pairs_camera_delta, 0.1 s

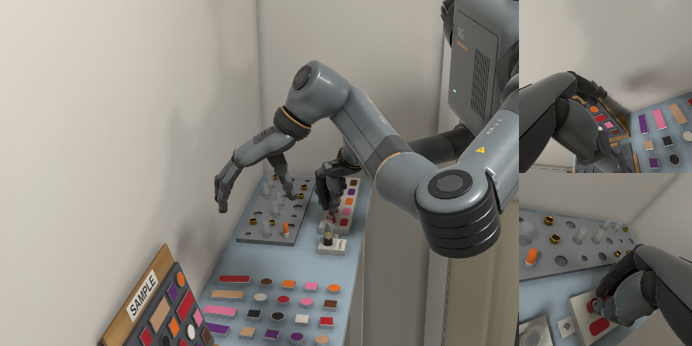R 165 76 1652, 4 91 41, -45 -35 82, 5, tips 17 36 123, 24 55 124, 6 60 125, -14 43 57. L -3 39 1222, 4 91 42, 100 -6 3, 96, tips 17 13 122, 29 -106 123, 6 -107 125, -18 -107 121. Base. Camera 821, -4 -91 -42

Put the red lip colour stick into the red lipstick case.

R: position x=+0 y=+0 z=+0 grip=+16 thumb thumb_x=+0 thumb_y=-9 thumb_z=+0 index index_x=+1 index_y=+11 index_z=+1 middle middle_x=+0 middle_y=+8 middle_z=+0 ring ring_x=+0 ring_y=-1 ring_z=+5 | L: position x=+0 y=+0 z=+0
